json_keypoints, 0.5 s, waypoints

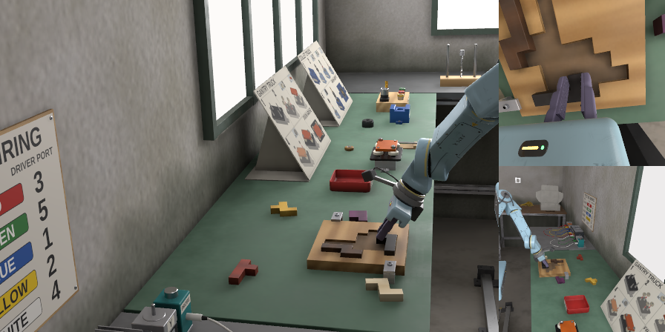R 437 174 42, 53 0 -85, 0 -100 0, 20. Base. Camera 344 1582 638, 25 -92 -30, -97 -25 -5
{"arm": {"points": [373.5, 174.3, 143.6, 436.7, 194.3, 41.6, 436.6, 154.5, 41.5]}, "base": [0.0, 0.0, 0.000]}

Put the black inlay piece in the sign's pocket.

{"arm": {"points": [374.3, 174.6, 142.7, 436.8, 201.8, 40.2, 436.6, 147.0, 40.2]}, "base": [0.0, -0.2, 0.000]}
